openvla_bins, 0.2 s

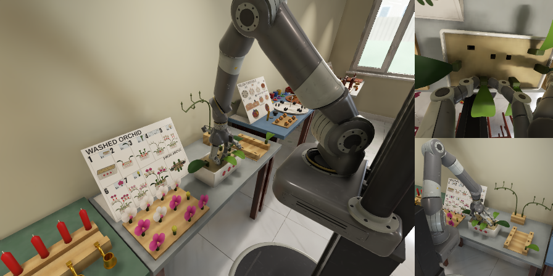R 62 101 951, 3 86 52, 63 -42 66, 17, tips 0 -21 175, 30 126 155, 0 19 177, -30 126 155. Base. Camera 642, 3 -88 -48

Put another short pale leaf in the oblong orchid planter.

128 122 125 128 128 128 56 128 122 129 128 128 128 128 134 129 128 128 128 128 128 128
